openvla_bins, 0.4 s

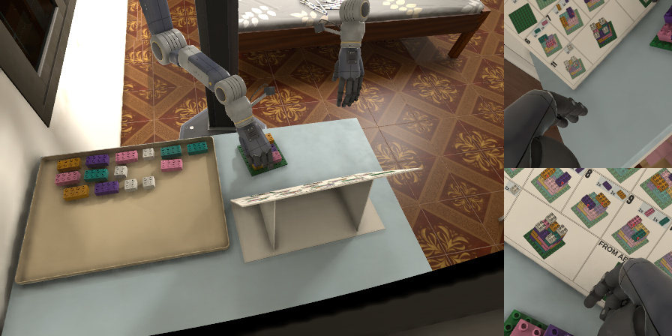R 43 -24 941, 22 57 79, 39 69 -61, 23, tips 15 20 123, 15 73 125, 7 44 74, -10 41 66, -21 39 60. L 284 -256 1018, -3 55 84, -3 -84 55, 96, tips 15 12 123, 21 -106 124, 4 -106 125, -12 -107 122, -28 -104 102. Base. Camera 836, 4 -55 -84

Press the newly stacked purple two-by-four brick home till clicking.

129 121 115 128 128 128 60 128 128 128 128 128 128 128 128 128 128 128 128 128 128 128 129 130 128 128 128 128 255 128 128 128 128 128 128 128 128 128 128 128 128 128 128 128 128 128 128
